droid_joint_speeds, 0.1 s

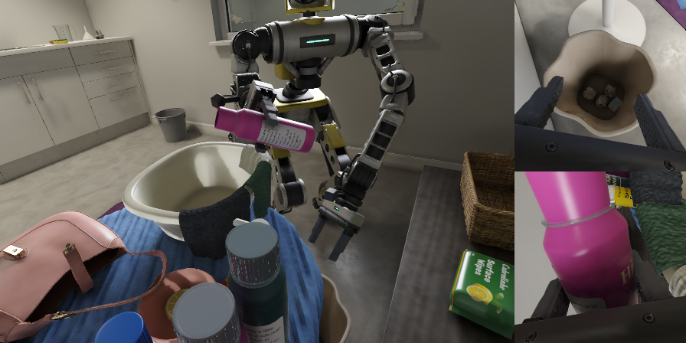R joints 8 8 7 135 9 -69 -110, 499 -275 772, 96 -3 -26, -26 -36 -90, 58. L joints 65 -9 -119 41 -63 17 133, 514 -147 440, 26 -60 -76, -96 -22 -16, 80. Torso joints 143. Camera 1009 -389 980, -86 15 -49, 22 97 -8

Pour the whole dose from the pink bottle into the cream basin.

[0.04, -0.14, 0.25, -0.02, 0.40, -0.05, 0.34, 0.54, 0.39, 0.71, -0.05, 0.95, 0.01, 0.00, 0.02, 0.27, 0.000]
